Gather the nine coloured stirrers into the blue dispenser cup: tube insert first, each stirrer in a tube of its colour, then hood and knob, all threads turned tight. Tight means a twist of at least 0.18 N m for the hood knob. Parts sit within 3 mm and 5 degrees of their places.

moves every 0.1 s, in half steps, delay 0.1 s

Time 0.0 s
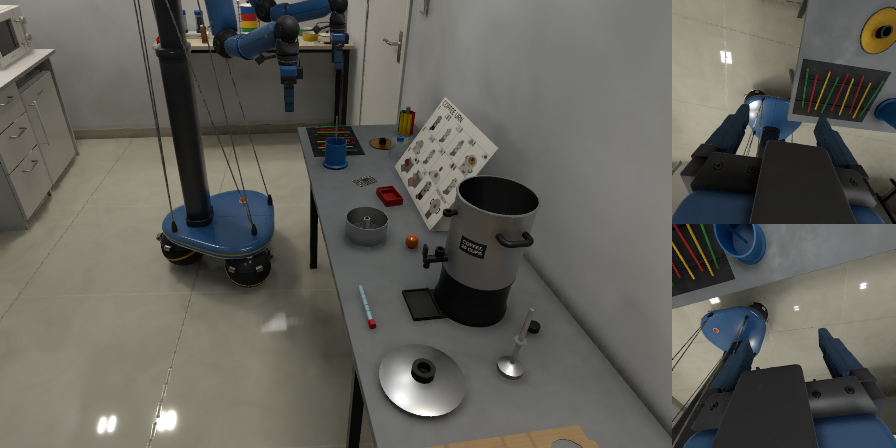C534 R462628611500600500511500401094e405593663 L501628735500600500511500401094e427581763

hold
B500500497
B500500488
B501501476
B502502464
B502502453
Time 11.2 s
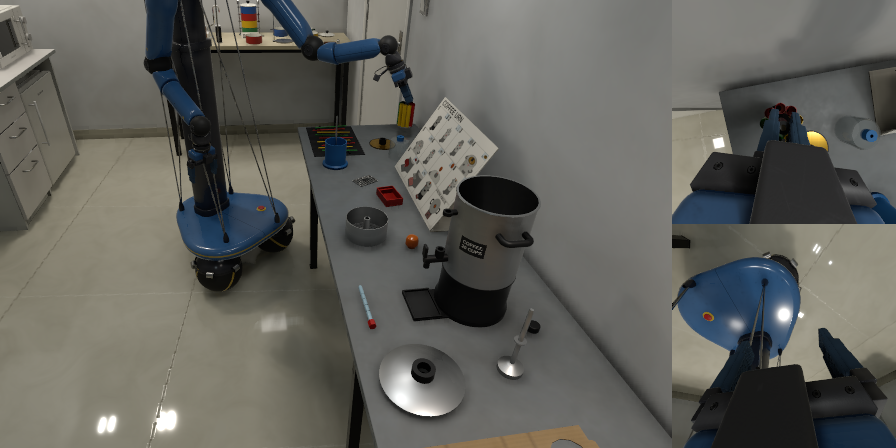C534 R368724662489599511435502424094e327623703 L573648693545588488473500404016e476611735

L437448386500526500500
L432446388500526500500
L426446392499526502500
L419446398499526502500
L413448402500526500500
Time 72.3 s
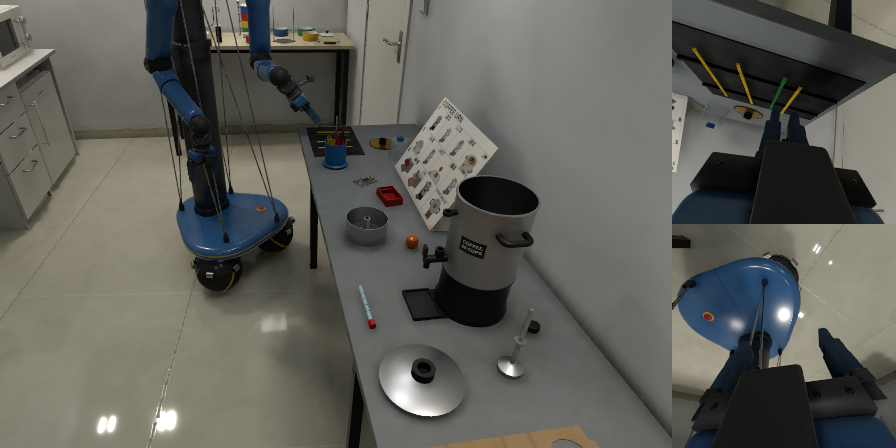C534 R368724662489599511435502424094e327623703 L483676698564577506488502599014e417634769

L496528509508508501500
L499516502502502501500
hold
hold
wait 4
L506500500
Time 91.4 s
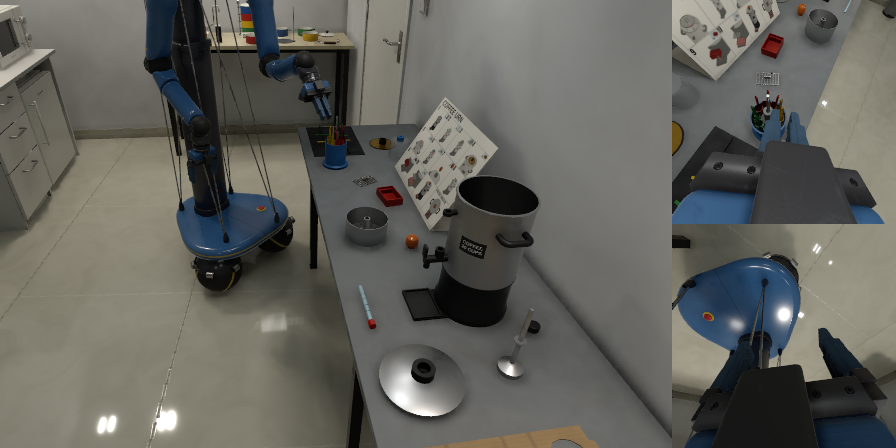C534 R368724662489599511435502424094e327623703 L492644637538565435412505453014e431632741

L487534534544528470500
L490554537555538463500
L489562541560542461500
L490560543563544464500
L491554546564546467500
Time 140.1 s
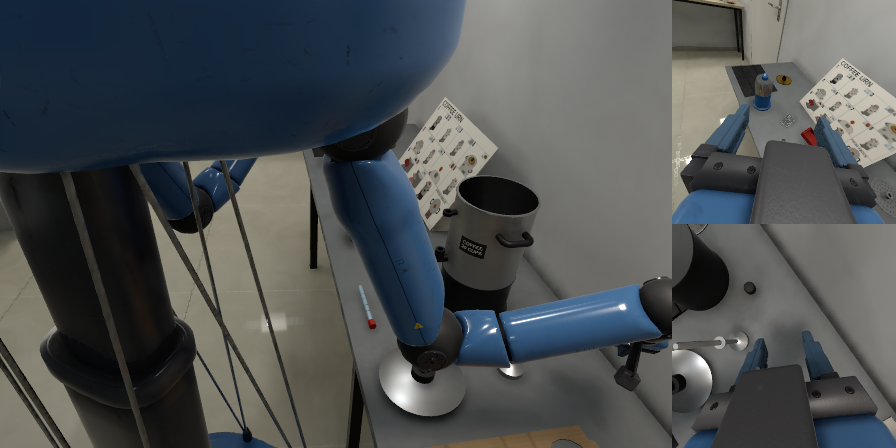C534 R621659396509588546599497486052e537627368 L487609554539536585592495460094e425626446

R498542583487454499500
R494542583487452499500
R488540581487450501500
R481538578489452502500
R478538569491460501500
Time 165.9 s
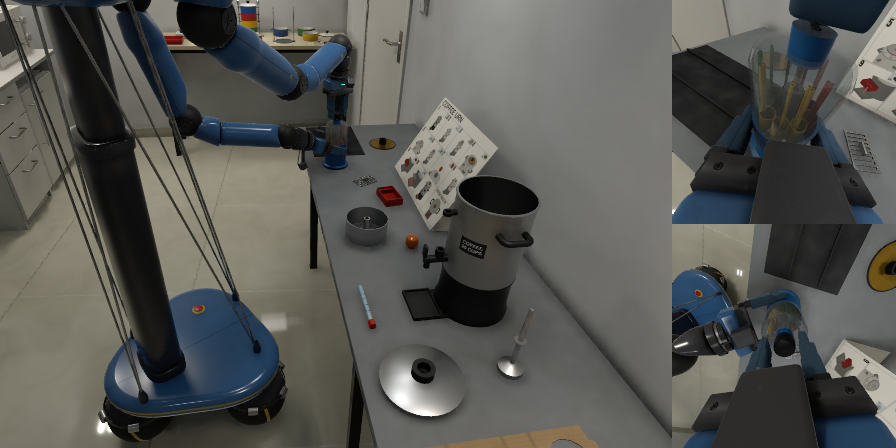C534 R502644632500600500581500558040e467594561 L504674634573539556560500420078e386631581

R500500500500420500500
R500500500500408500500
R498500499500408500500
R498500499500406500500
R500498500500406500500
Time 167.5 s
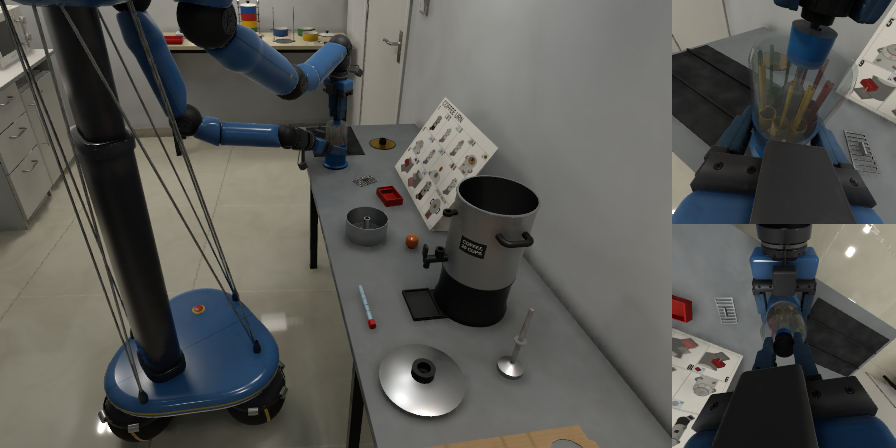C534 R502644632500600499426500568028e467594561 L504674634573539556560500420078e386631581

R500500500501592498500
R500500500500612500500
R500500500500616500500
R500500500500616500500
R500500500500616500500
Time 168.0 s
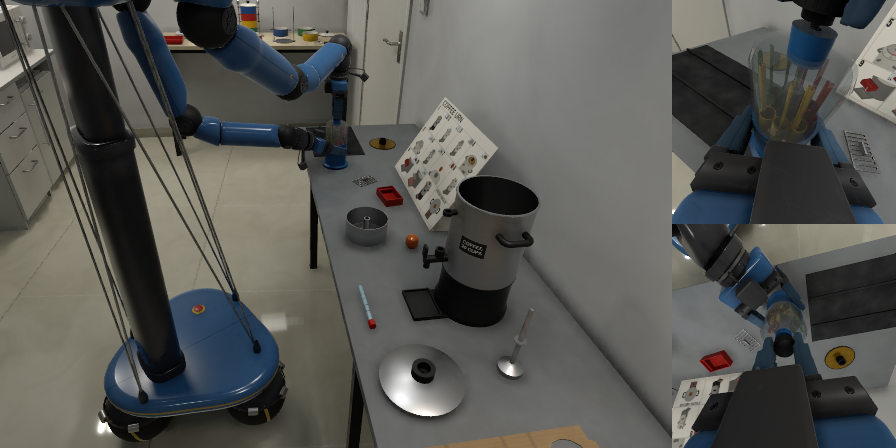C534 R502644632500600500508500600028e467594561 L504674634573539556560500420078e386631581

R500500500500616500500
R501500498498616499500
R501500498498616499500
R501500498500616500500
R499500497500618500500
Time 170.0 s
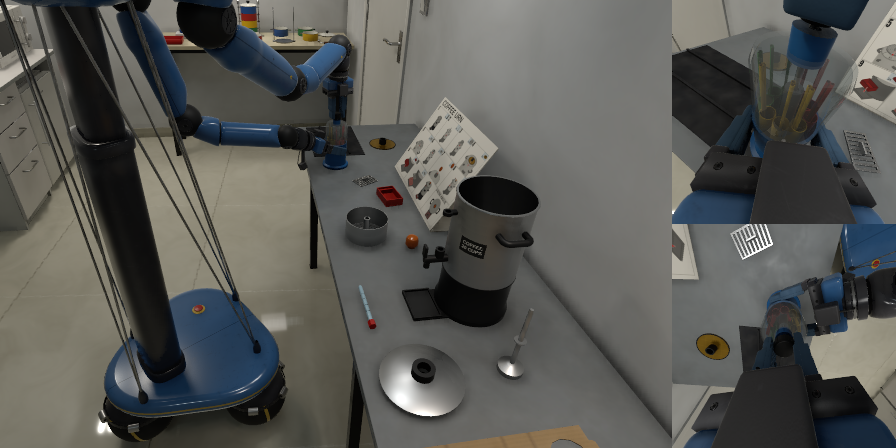C534 R502645632500600500403500477028e467594561 L504674634573539555560500420078e386631581

R498500499500568500500
R500500500500524500500
hold
hold
R498500499500500500510
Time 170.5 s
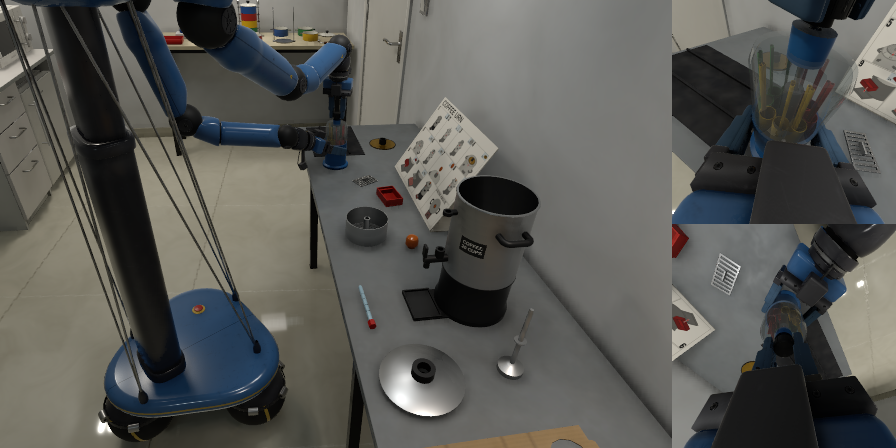C534 R502645632500600500402500517028e467594561 L504674634573539555560500420078e386631581

R498500499500500500508
hold
hold
R500498500500492500500
R502498501500452500500
R502500501500408500500
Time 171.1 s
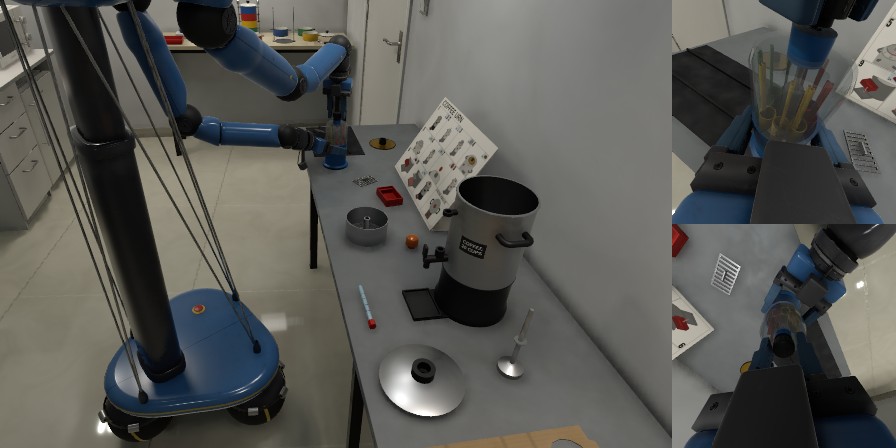C534 R502645632500600500400500502036e467594561 L504674634573539555560500420078e386631581

R500500500500388500500
R498500499500384500500
R500498500500384500500
R500498500499384502500
R500500500499384502500
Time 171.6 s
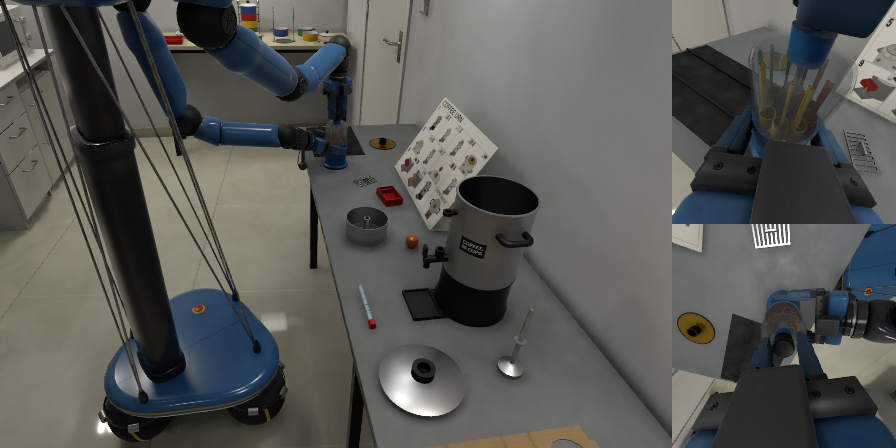C534 R502645632500600500442500418036e467594561 L504674634573539555560500420078e386631581

R500500500500384500500
R500500500500384500500
R500500500500384500500
R500500500500384500500
R500500500500384500500
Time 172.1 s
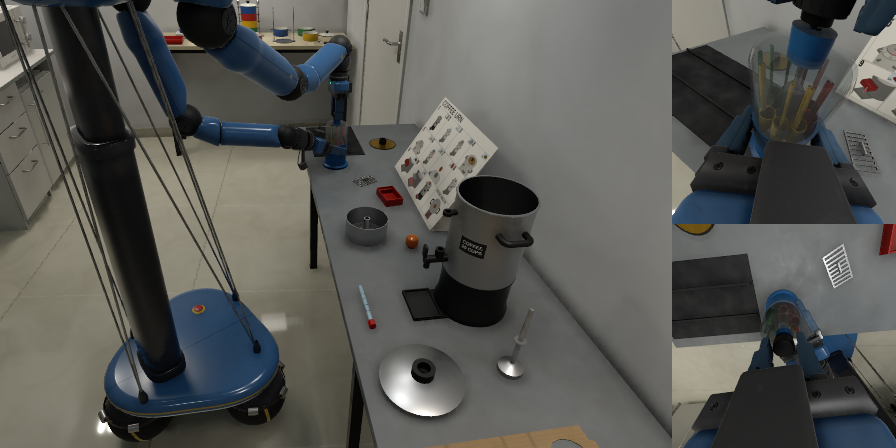C534 R502645632500600500546500411036e467594561 L504674634573539555560500420078e386631581

R498498499500384500500
R498498499500382500500
R499500502499384502500
R499500502499384502500
R500500500500384500500
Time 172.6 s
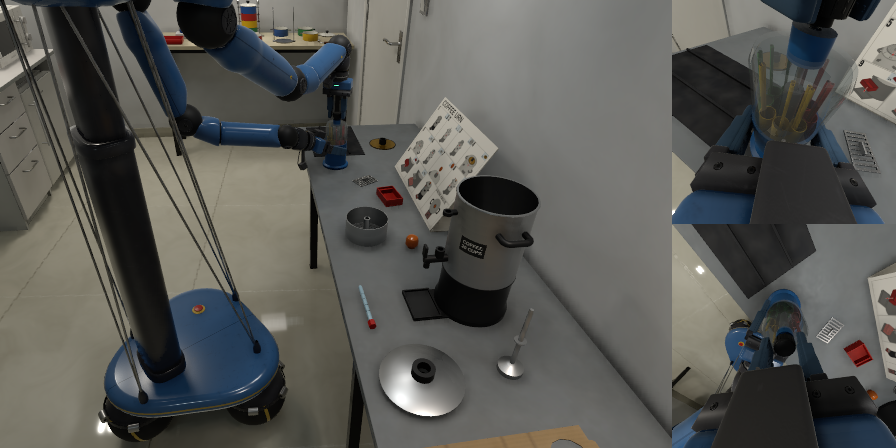C534 R502645632499600500600501501036e467594561 L504674634573539555560500420078e386631581

R501500498500384500500
R500500500500384500500
R500498500500384500500
R500500500500384500500
R500500500500384500500
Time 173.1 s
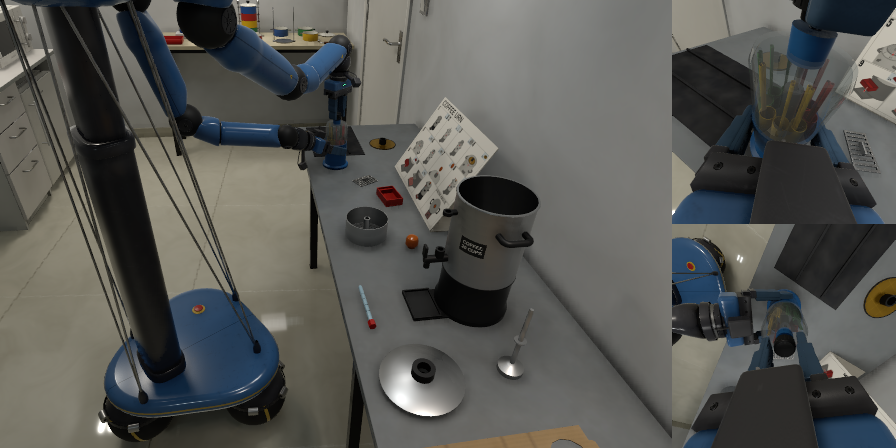C534 R502645632500600499544501590036e467594561 L504674634573539555560500420078e386631581

R500500500500384500500
R498500499500384500500
R498500499500384500500
R500498500500392500488
R500498500500432500500
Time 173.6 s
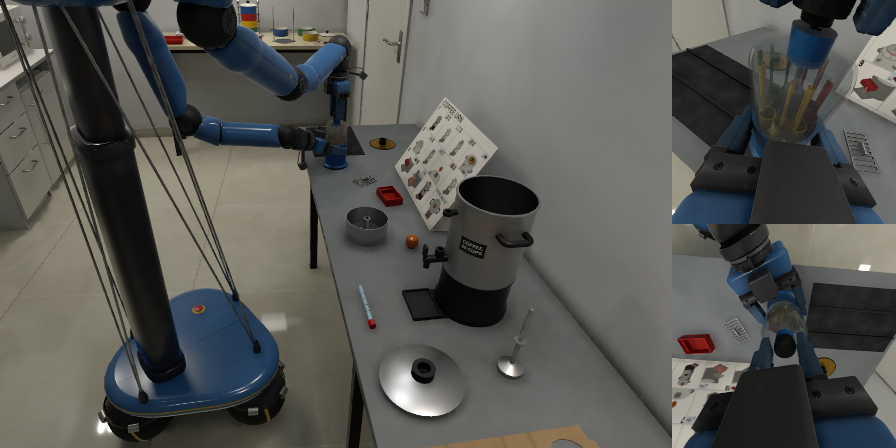C534 R502645632500600499441501580036e467594561 L504674634573539555560500420078e386631581

hold
R500500500
hold
hold
R500500500500508500494
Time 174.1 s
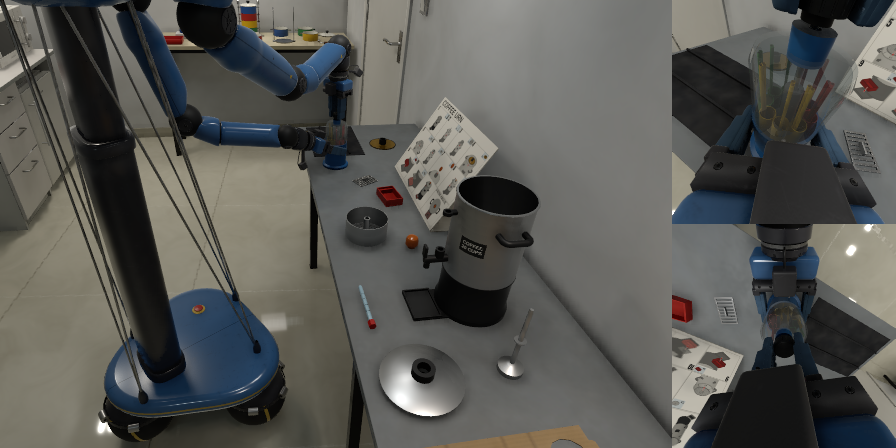C534 R502645632500600499426501567028e467594561 L504674634573539555560500420078e386631581

R500500500500548500500
R500500500500592500500
R500500500500612500500
R500500500500616500500
R500500500500616500500
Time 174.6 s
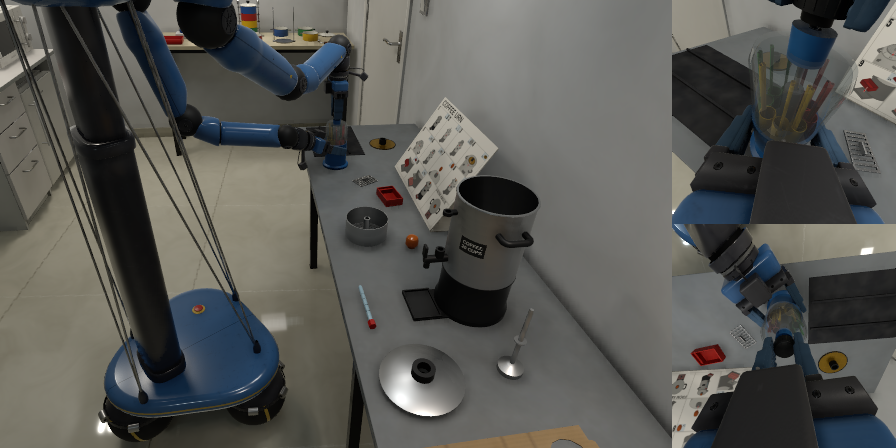C534 R502645632500600499496501600028e467594561 L504674634573539555560500420078e386631581

R501500498500616500500
R501500498500616500500
R501500498500618500500
R501500498499616497500
R501500498498616499500
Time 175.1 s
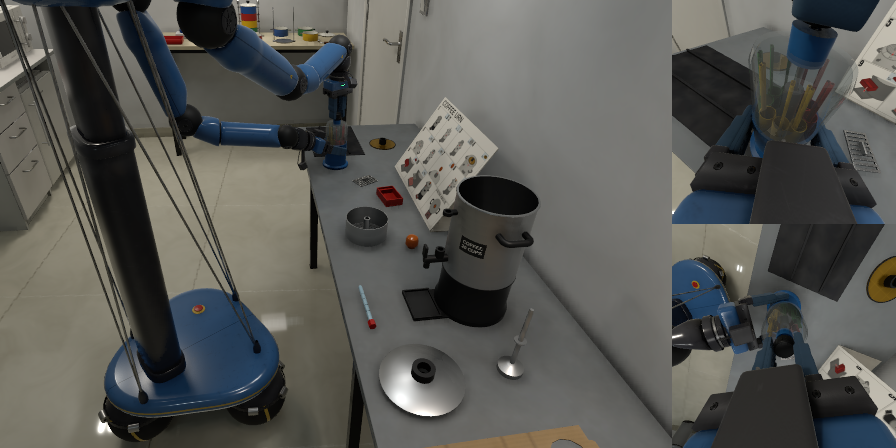C534 R502645632500600500587500549028e467594561 L504674633574539555560500420078e386631581

R501500498500616500500
R499500497500616500500
R499500497498616499500
R499500497498616499500
R499500497498618499500
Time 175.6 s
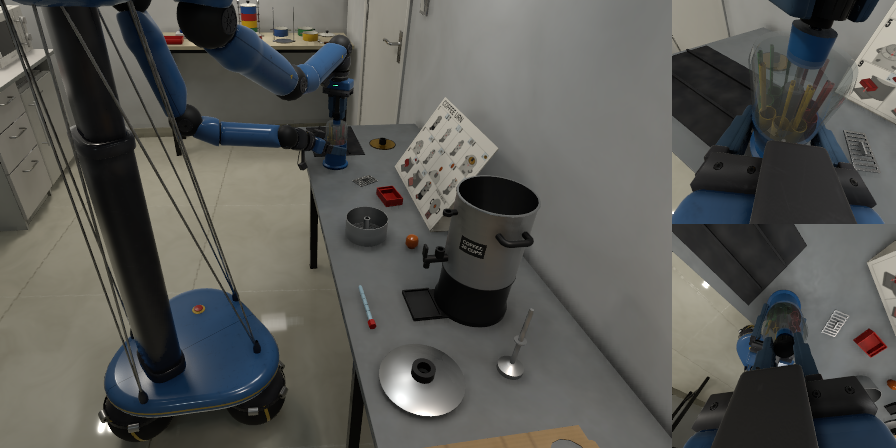C534 R502645632500600500583500444028e467594561 L504674633574539555560500420078e386631581

R499500497498616499500
R499500497498616499500
R499500497498616499500
R498500499498616499500
R496500499498616499500
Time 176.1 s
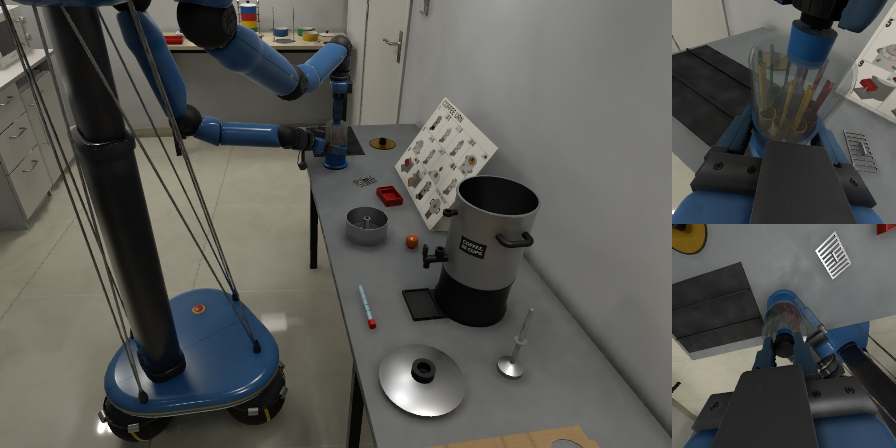C534 R502645632500600500488500401028e467594561 L504674634573539555560500420078e386631581

R496500499498616499500
R498500499498616499500
R498500499500616500500
R498500499500616500500
R498500499500616500500
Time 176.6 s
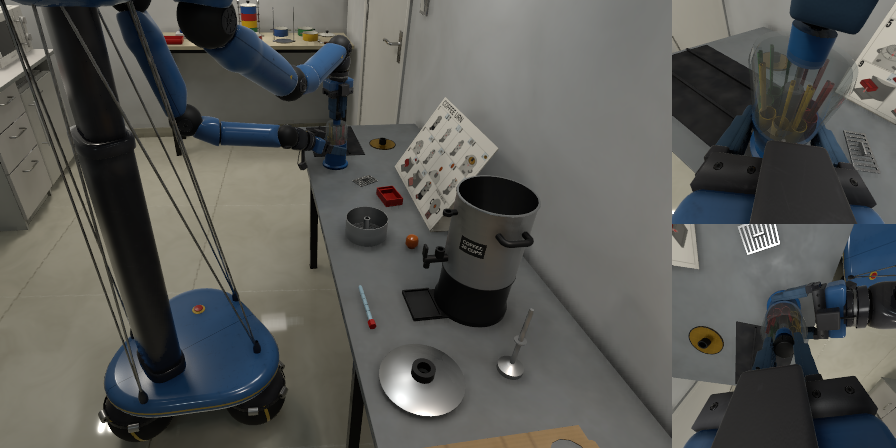C534 R502645632500600500406500466028e467594561 L504674634573539555560500420078e386631581

R498500499500608500500
R500500500500568500500
R500500500500524500500
hold
hold
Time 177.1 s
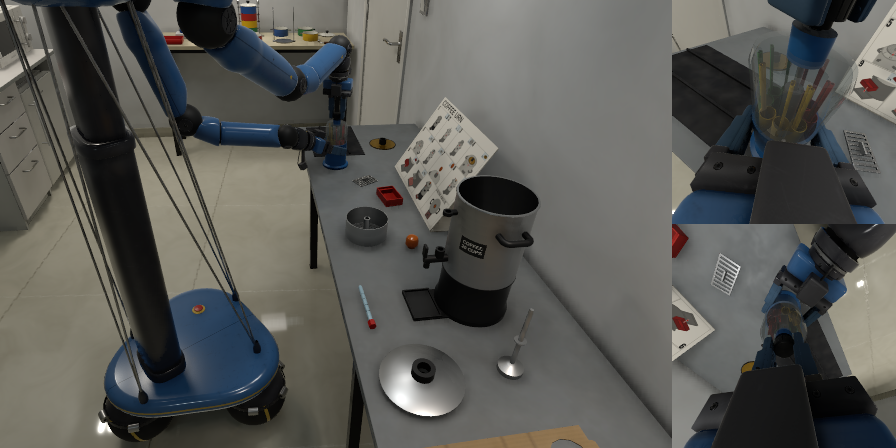C534 R502645632500600500402500517028e467595560 L504674634573539555560500420078e386631581

R499500502500500500510
R499500502500500500508
hold
hold
hold
hold
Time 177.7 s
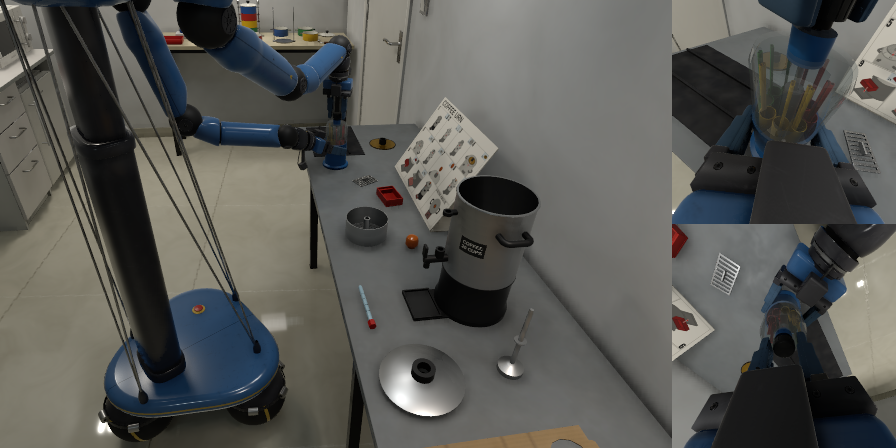C534 R502645632500600500402500517036e467594561 L504674634573539555560500420078e386631581

R501500498500492500500
R501500498500452500500
R500500500500408500500
R500498500500388500500
R498498499500384500500
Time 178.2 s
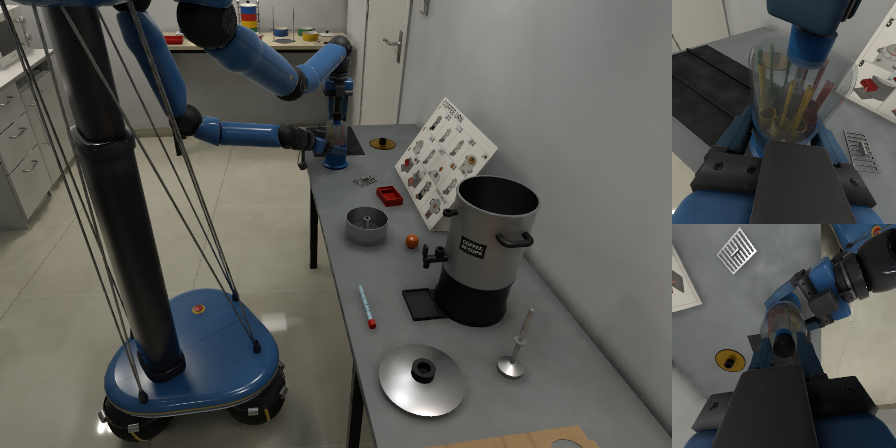C534 R502645632500600500408500461036e467594561 L504674634573539555560500420078e386631581

R498500499500382500500
R500500500500384500500
R500500500499384502500
R500500500499384502500
R500500500500384500500
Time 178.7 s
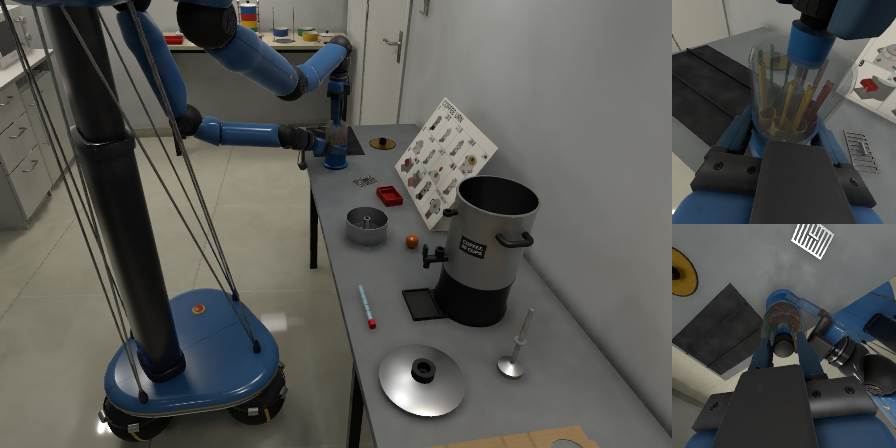C534 R502645632499600500494500400036e467594561 L504674634573539555560500420078e386631581

R500500500500384500500
R500498500500384500500
R500498500500384500500
R498500499500384500500
R498500499500384500500
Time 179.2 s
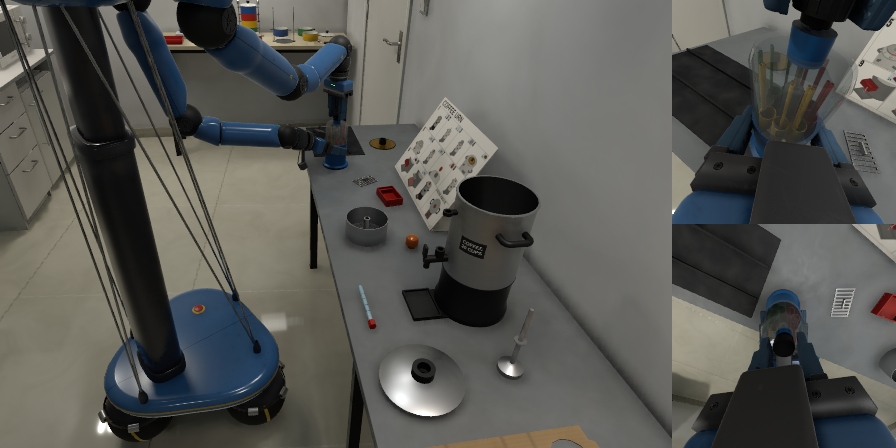C534 R502645632500600500586500449036e467594561 L504674634573539555560500420078e386631581

R500500500500384500500
R500500500500384500500
R500498500500384500500
R500498500500384500500
R500500500500384500500
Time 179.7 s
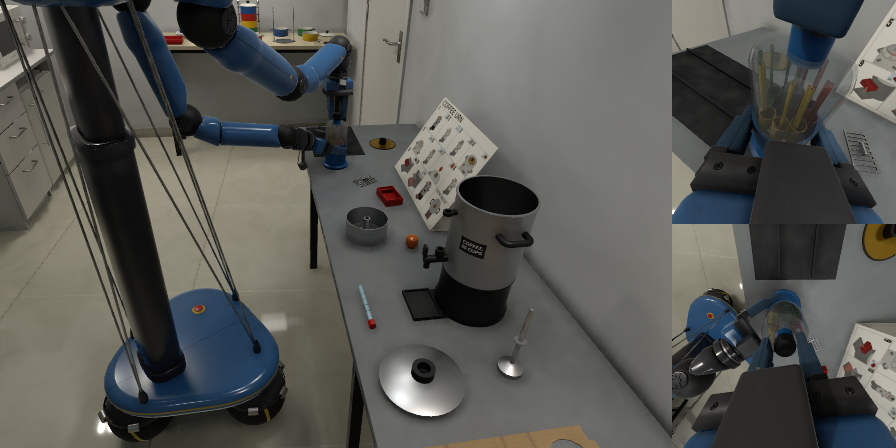C534 R502645632500600500584500554036e467594561 L504674634573539555560500420078e386631581

R500500500500384500500
R500500500500384500500
R500500500500384500500
R500498500500384500500
R500498500500384500500
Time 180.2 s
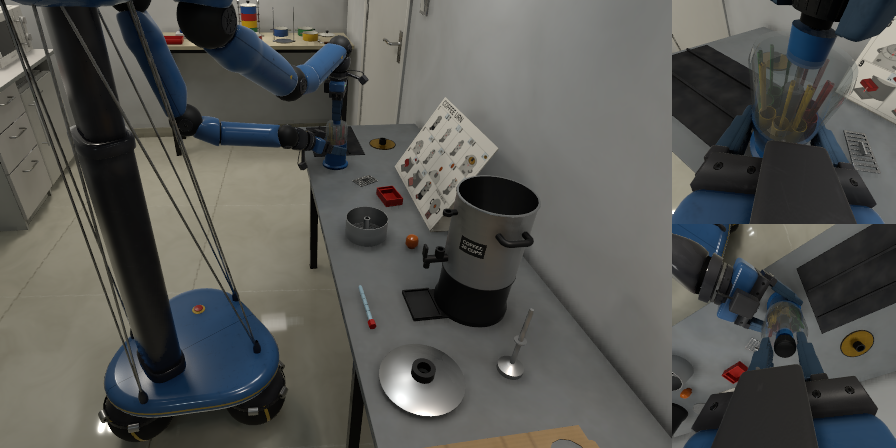C534 R502645632500600500491500600036e467594561 L504674634573539555560500420078e386631581

R500500500500384500500
R500500500500392500488
R498500499500432500500
hold
hold
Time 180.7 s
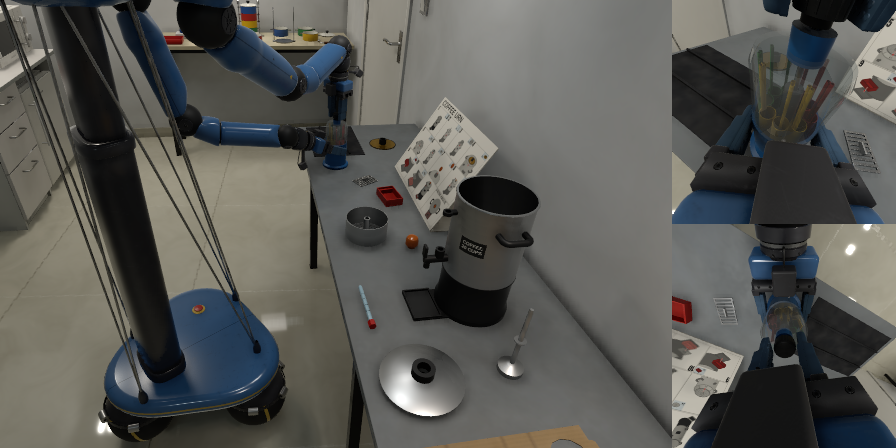C534 R502645632500600500426500567032e467595560 L504674634573539555560500420078e386631581

hold
hold
R500498500500508500500
R500498500500548500494
R500498500500592500500
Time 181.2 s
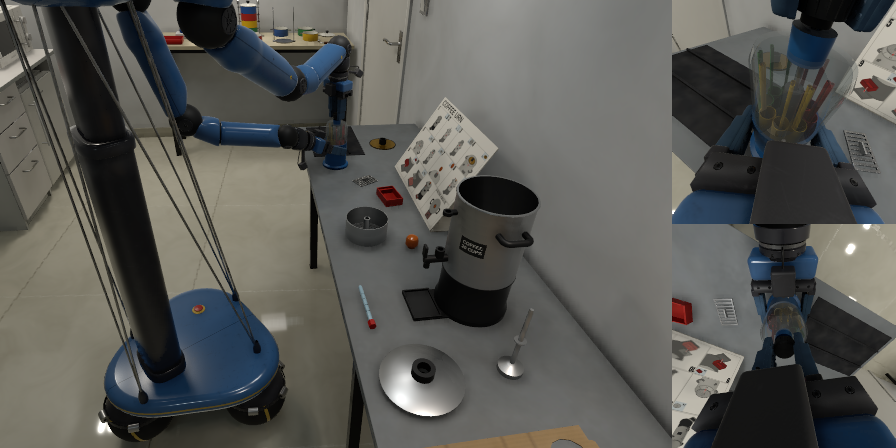C534 R502645632500600500437500578028e467595561 L504674634573539555560500420078e386631581

R500498500500612500500
R500498500500616500500
R500498500500616500500
R501500498500616500500
R501500498500616500500
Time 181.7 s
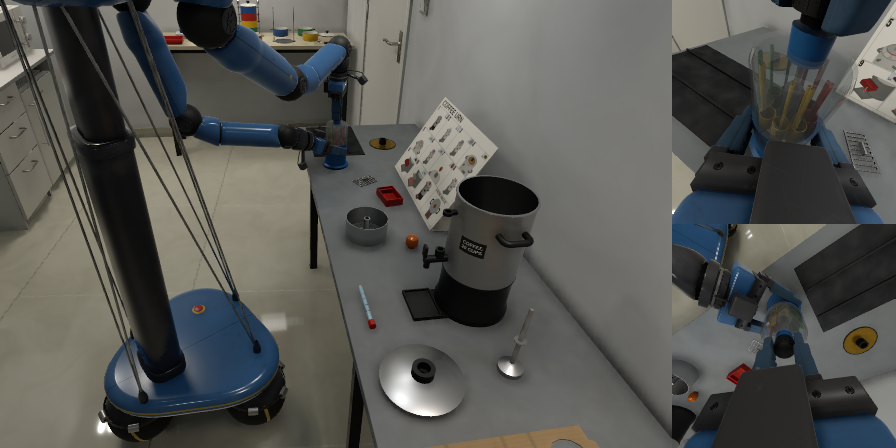C534 R502645632500600500549500587028e467594561 L504674634573539555560500420078e386631581

R501500498498616499500
R501500498498616499500
R501500498498618499500
R500500496500616500500
R500500496500616500500
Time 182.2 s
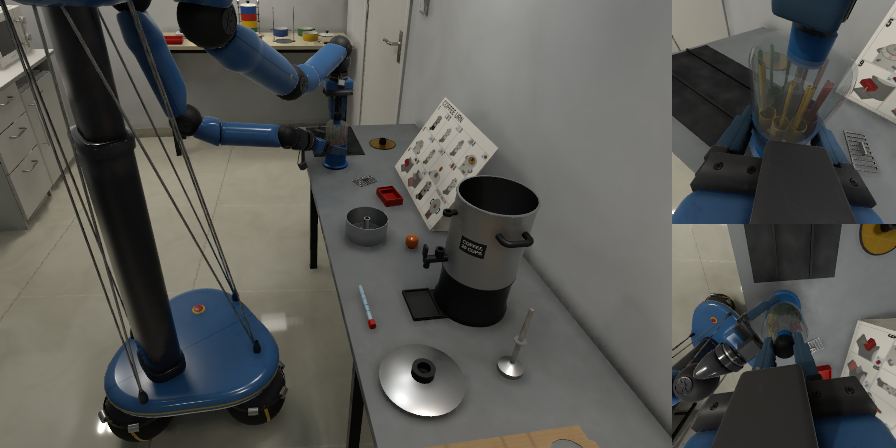C534 R502645632500600500600500507028e467594561 L504674634574539555560500420078e386631581

R499500497498616499500
R499500497498616499500
R499500497498616499500
R499500497498616499500
R499500497498616499500
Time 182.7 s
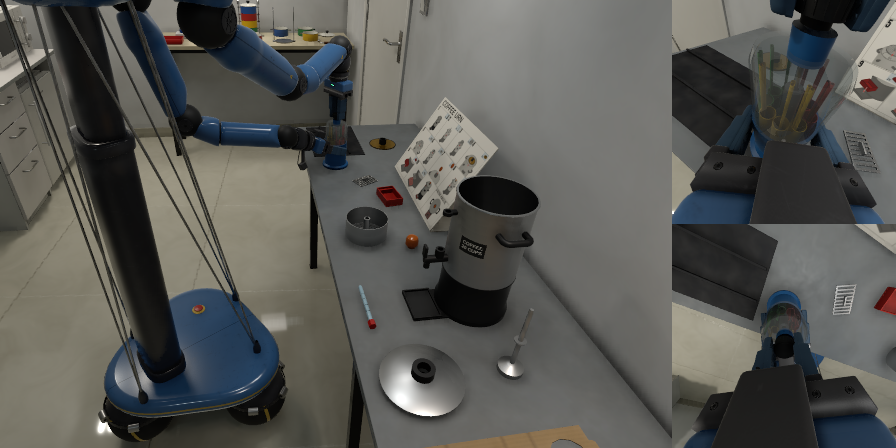C534 R502645632500600500551500414028e467594561 L504674634574539555560500420078e386631581

R497500497498616499500
R497500497498616499500
R497500497500616500500
R498500499499616502500
R498500499499616502500
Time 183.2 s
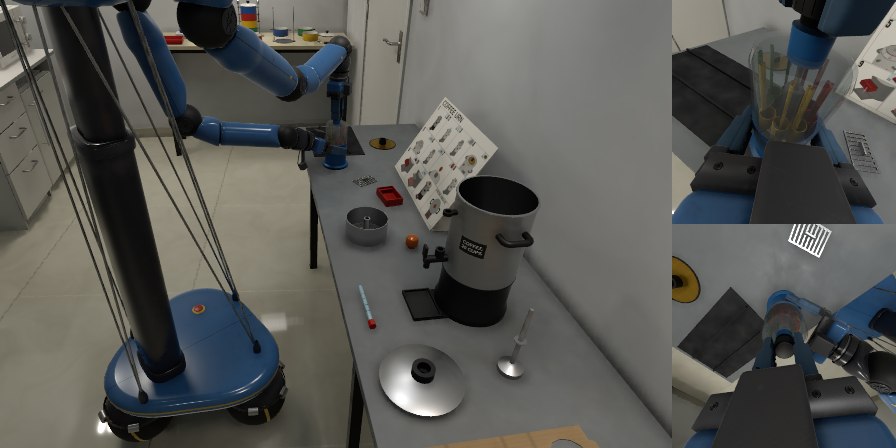C534 R502645632500600500447500415028e467594560 L504674634573539555560500420078e386631581

R496500499500616500500
R496500500500616500500
R497500501499616502500
R499500502499608502500
R498500499500568500500
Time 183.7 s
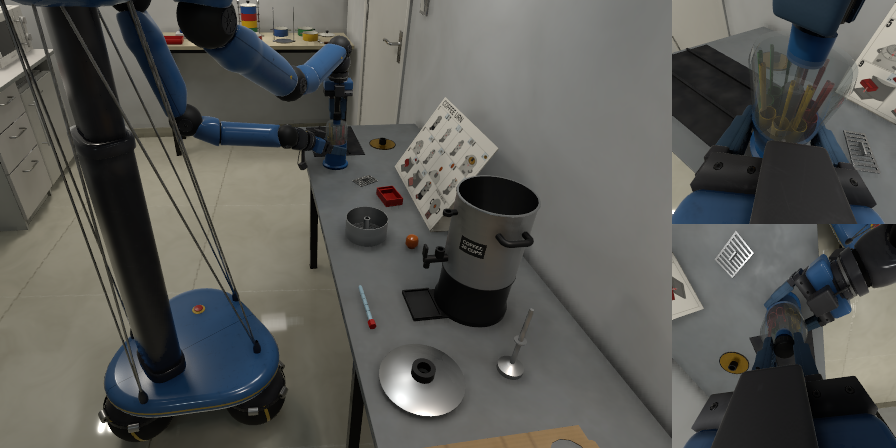C534 R502645632500600500401500513028e467594561 L504674634573539555560500420078e386631581

R498500499500524500500
hold
hold
R499500502500500500510
R499500502500500500508
hold
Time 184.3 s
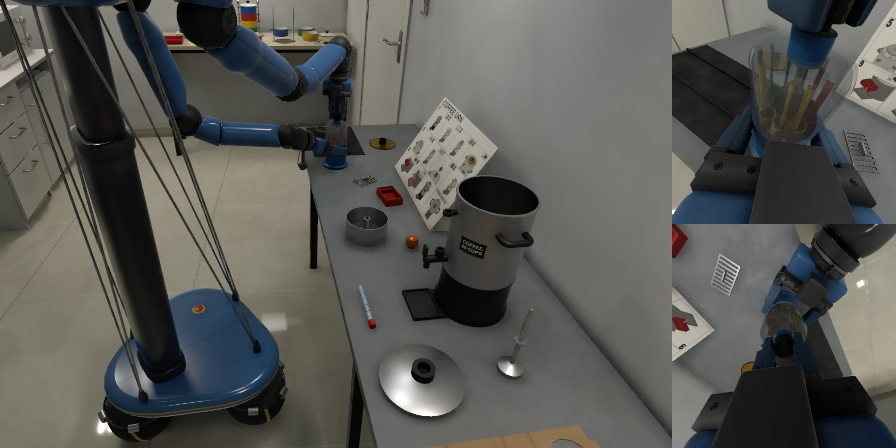C534 R502645632500600500402500518028e467594561 L504674634573539555560500420078e386631581

hold
hold
hold
R501498498500492500500
R501498498500450500500
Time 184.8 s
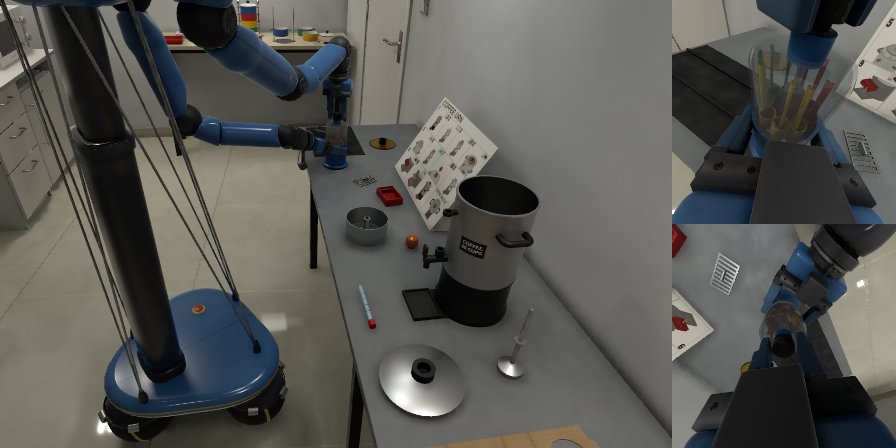C534 R502645632500600500401500515036e467594561 L504674634573539555560500420078e386631581

R500500500500408500500
R500500500500388500500
R500500500500384500500
R500500500499384502500
R498500499499384502500
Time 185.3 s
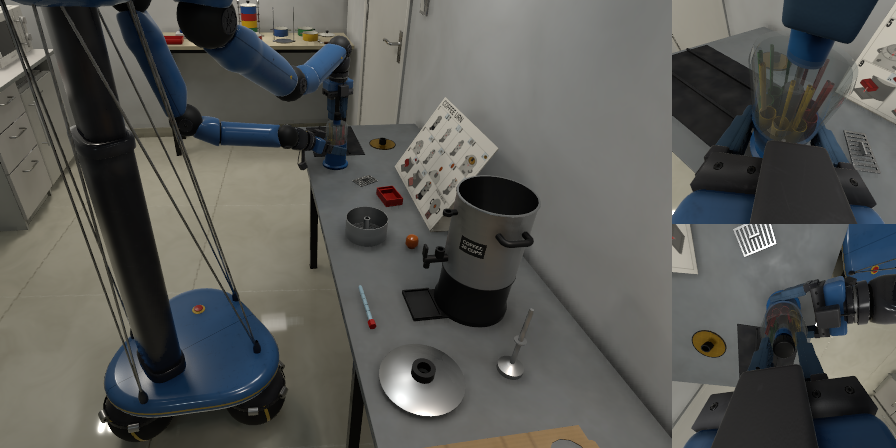C534 R502646632500600500426500433036e467594561 L504674634573539555560500420078e386631581

R500498500500384500500
R500500500500384500500
R500498500500384500500
R498500499500384500500
R498500499500384500500
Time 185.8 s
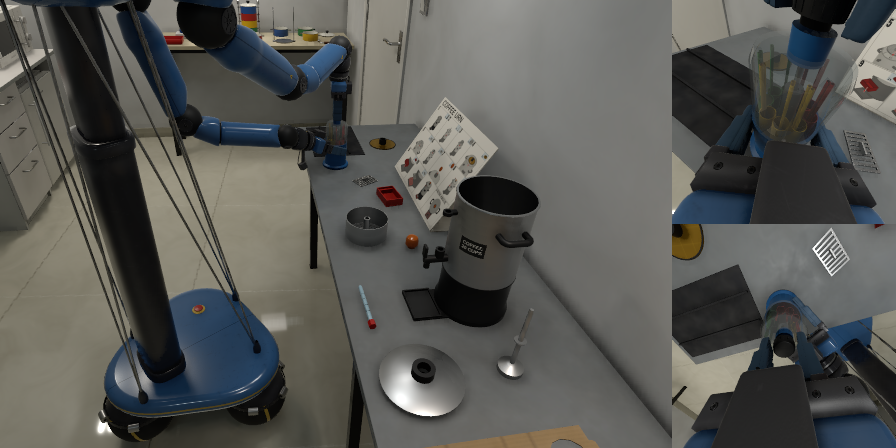C534 R502645632500600500526500403036e467594561 L504674634573539555560500420078e386631581

R500500500500384500500
R500498500500384500500
R500498500500384500500
R500500500500382500500
R500500500500384500500
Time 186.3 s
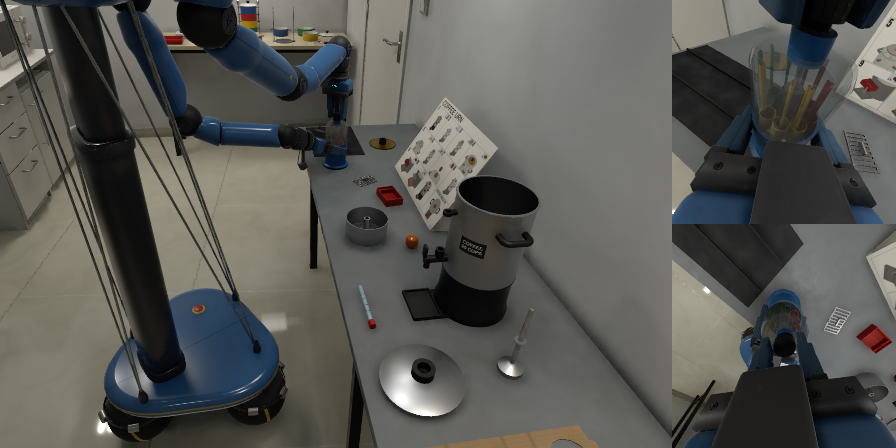C534 R502645632500600500600500491036e467594561 L504674634573539555560500420078e386631581

R500500500500384500500
R500500500500384500500
R500500500500384500500
R500498500500384500500
R498498499500384500500
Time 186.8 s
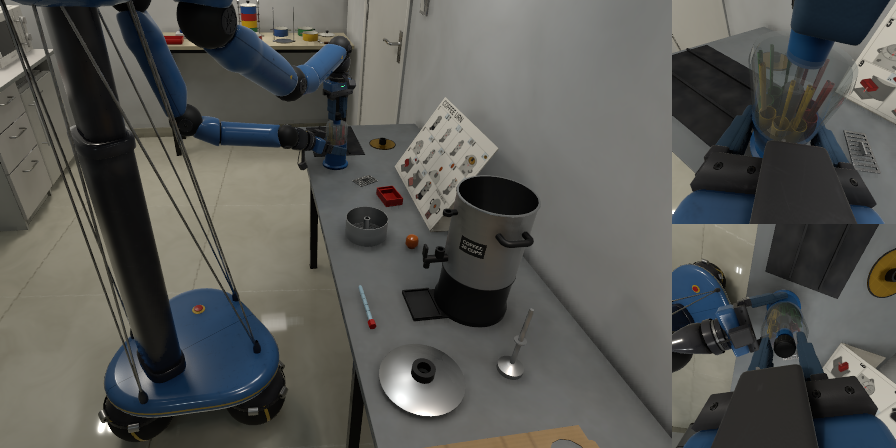C534 R502645632500600500562500578036e467594561 L504674634573539555560500420078e386631581

R498500499500384500500
R500500500500384500500
R500498500500384500500
R500498500500384500500
R500500500500392500488
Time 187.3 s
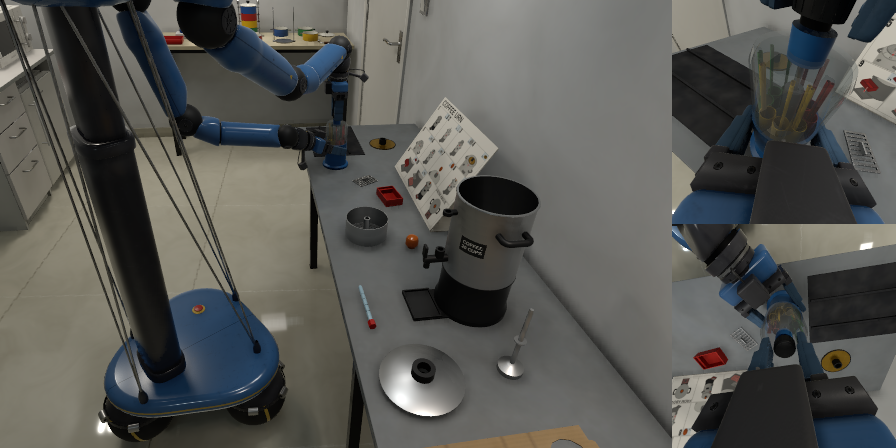C534 R502645632500600500459500591036e467594561 L504674634573539555560500420078e386631581

R500500500500432500500
hold
hold
hold
R500500500500500500500
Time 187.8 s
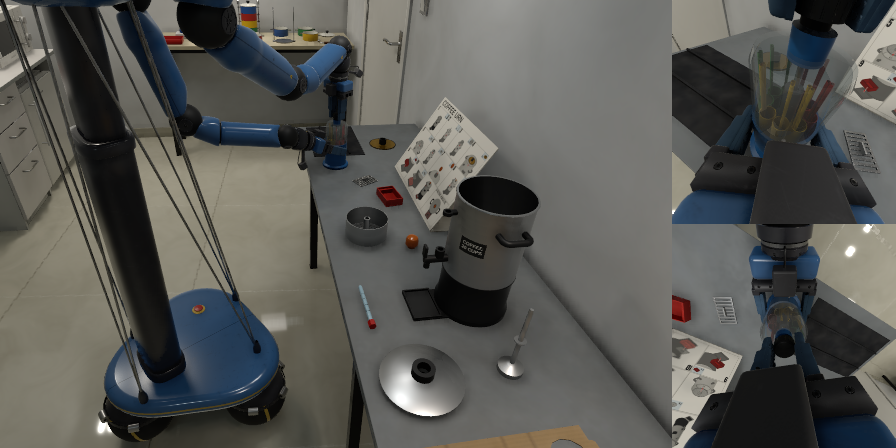C534 R502645632500600500426500567028e467594561 L504674634573539555560500420078e386631581

R500500500500508500500
R500500500500548500495
R500500500500592500500
R500500500500612500500
R500500500500616500500
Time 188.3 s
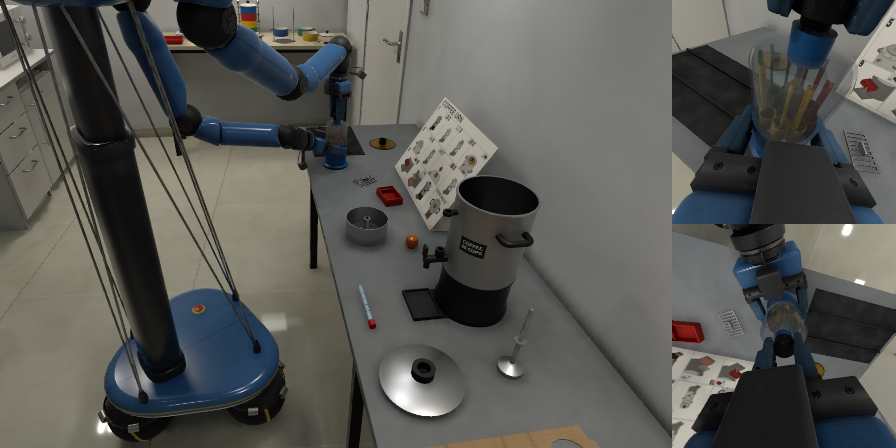C534 R502645632500600500464500593028e467594561 L504674634573539555560500420078e386631581

R501500498500616500500
R501500498500616500500
R501500498498616499500
R501500498498616499500
R499500497498616499500
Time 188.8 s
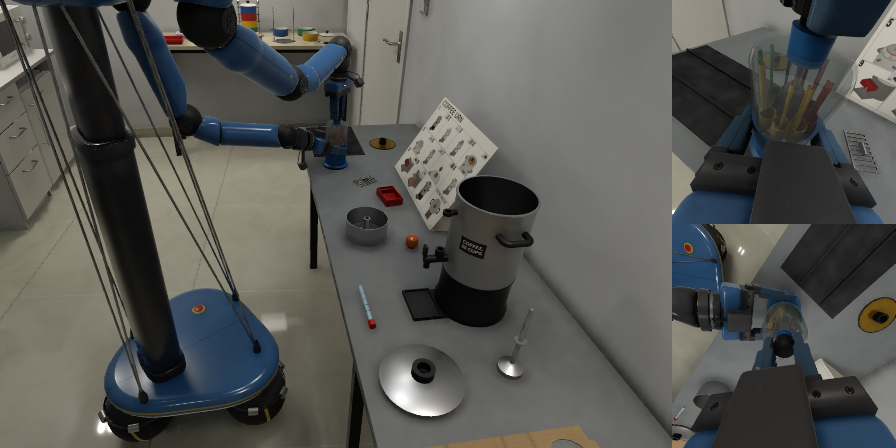C534 R502645632500600500574500567028e467594561 L504674634573539555560500420078e386631581

R499500497498616499500
R499500497500616500500
R499500497500616500500
R499500497500616500500
R499500497498616499500
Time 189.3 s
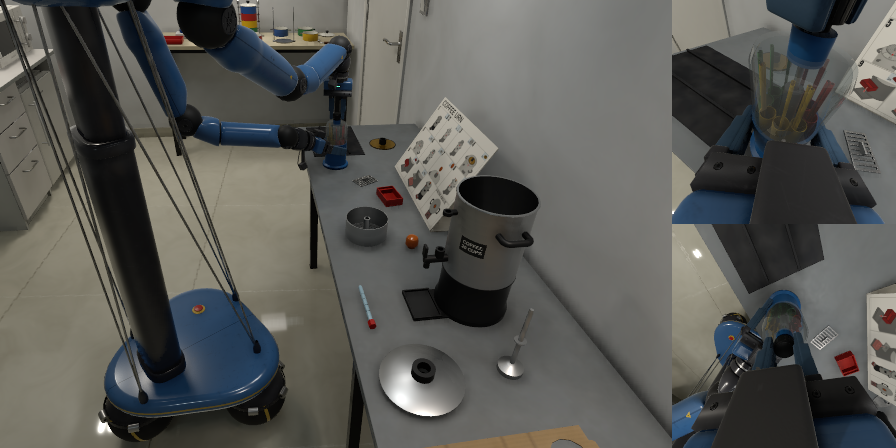C534 R502645632500600500593500464028e467595560 L504674634574539555560500420078e386631581

R499500497498616499500
R499500497500616500500
R499500497500616500500
R498500499498616499500
R498502499498616499500
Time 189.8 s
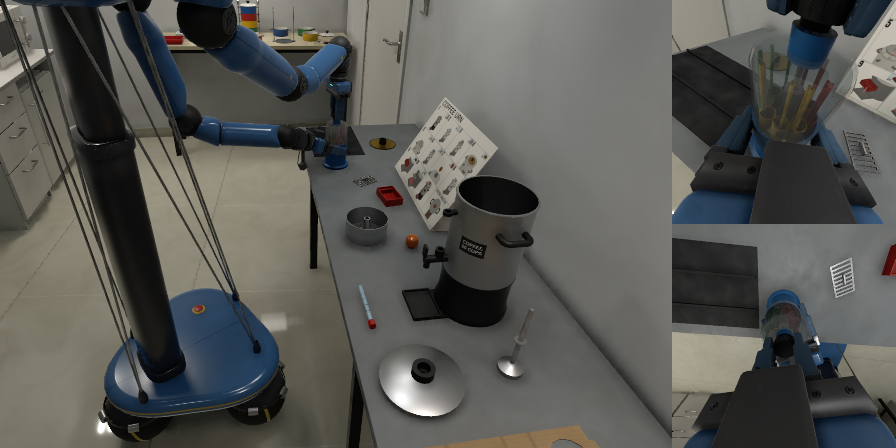C534 R502645632500600500521500402028e467594561 L504674634574539555560500420078e386631581

R498500499498616499500
R499500497500616500500
R498500499500616500500
R498500499500616500500
R498500499500616500500
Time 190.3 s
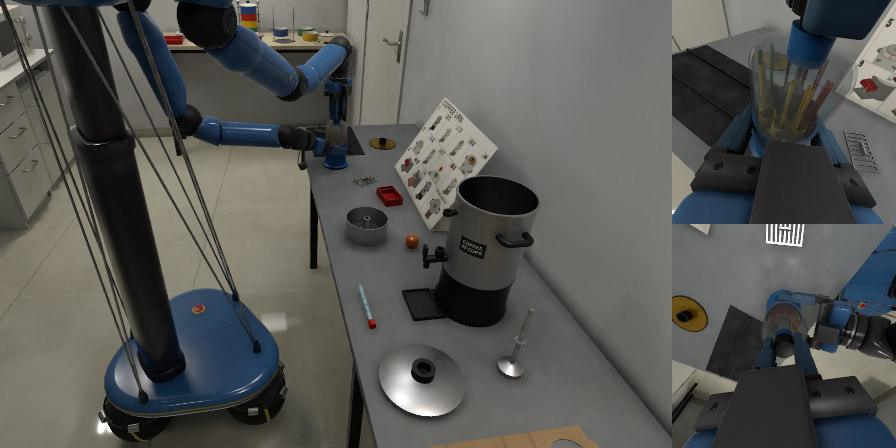C534 R502645632500600500422500437028e467594561 L504674634573539555560500420078e386631581

R498500499500616500500
R498500499500608500500
R498500499500568500500
hold
R500500500500504500500
